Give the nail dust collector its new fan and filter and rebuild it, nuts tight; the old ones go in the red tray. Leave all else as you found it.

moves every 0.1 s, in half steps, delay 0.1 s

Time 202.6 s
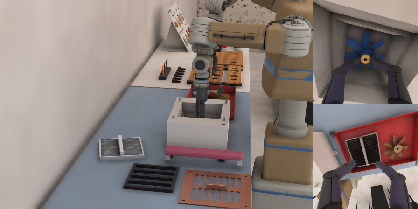C520 R565656773500600500542500591048t500467646i500532646e602565805 L546681695500600500488500401017t500517645i500483646e544582649

L506494498500614500500
L506496498498610500500
L504496496498614500500e506488510
L504496496500612500500e500496502
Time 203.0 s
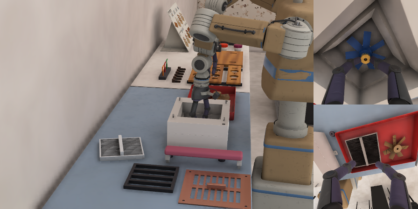C520 R565656773500600500542500591048t500467646i500532646e602565805 L547681695499600500417499444017t500517645i500483646e546577651

L504496494500610498500e500500500
L504496494500612500500e500500500
L502496494500612500500e500502500
L502496494500612500500e500504500
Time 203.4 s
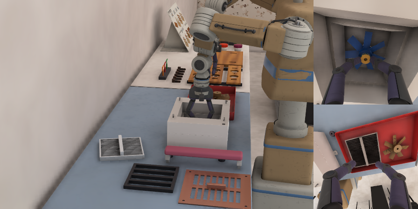C520 R565656773500600500542500591048t500467646i500532646e602565805 L547681695500600500403500523017t500517645i500483646e546577651

L502496494500612502500e502502502
L500496494500610502500e502502502
L500496494500614502500i500545470e502498502
L500496494500614500500e504504502
